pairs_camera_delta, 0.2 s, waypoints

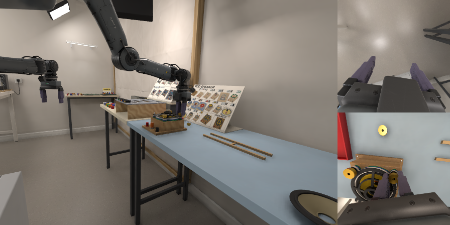R 68 3 877, -5 98 19, 77 16 -61, 24. L -718 -72 949, -4 98 18, 100 4 0, 94. Camera 1055, 4 -98 -18

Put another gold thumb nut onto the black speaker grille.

R: position x=+1 y=+0 z=-1 rotation rx=-1.7 ry=+26.0 rz=+5.1 grip=-24 | L: position x=+0 y=+0 z=+0
